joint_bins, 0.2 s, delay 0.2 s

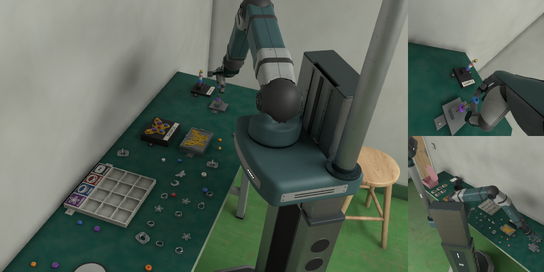R joints 97 64 85 -9 0, -6 -659 89, 0 -5 -100, -12 -99 5, 6, tips 18 30 106, 19 58 108, 6 43 70. Torso joints 777. Base. Camera 540 905 1083, -24 -76 -60, -96 26 6

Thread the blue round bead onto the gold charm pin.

128 137 123 125 128 14 128 128 128 128 128 128 128 128 128 128 128 128 128
